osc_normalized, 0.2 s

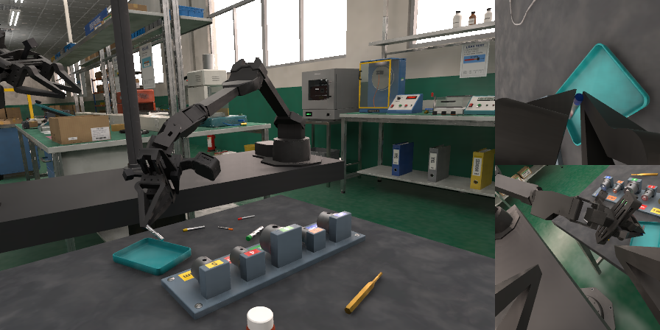R 220 -205 285, 32 76 -57, 87 -47 -14, 66. L 419 -120 58, 58 -44 -68, -59 34 -73, 6. Camera 989 -243 261, -85 49 -20, 51 86 -4

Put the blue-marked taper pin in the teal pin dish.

[0.000, 0.000, 0.000, 0.000, 0.000, 0.000, -1.00, 0.002, -0.002, -0.007, -0.003, -0.003, 0.000, 1.00]
